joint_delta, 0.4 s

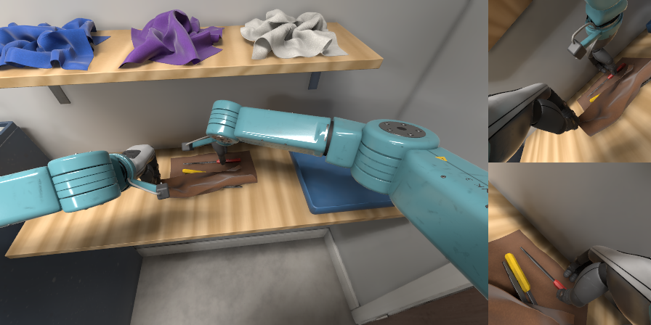R joints 83 8 -87 72 40 -71 69, 619 3 31, 0 -1 -100, 100 4 0, 25, tips 15 27 125, 21 67 125, 4 68 125. L joints 77 47 -81 128 27 -84 80, 505 160 87, 17 0 -98, -98 0 -17, 0, tips 12 -41 125, 21 -45 124, 7 -50 127. Torso joints 258. Base. Camera 167 -9 491, 67 -8 -74, -12 -99 0

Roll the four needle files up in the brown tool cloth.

R516554499595506454539500t500500500i500500500m500500500 L503500502502502497500500t506471487i498514493m497510494 T498 B500500500
